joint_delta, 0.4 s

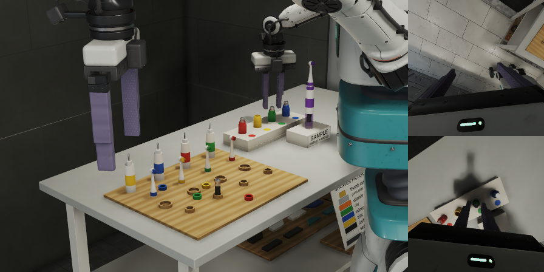R joints 74 90 -102 70 -83 61 -129, 321 -686 94, 2 -7 -100, -94 -33 0, 32. L joints -33 129 32 83 123 -87 13, 471 422 392, 0 0 -100, 0 -100 0, 128. Torso joints 388. Base. Camera 178 1340 769, 16 -92 -36, -99 -17 -2

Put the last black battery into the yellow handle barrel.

R539553574635426604591500 L499501500499500500500500 B500500500
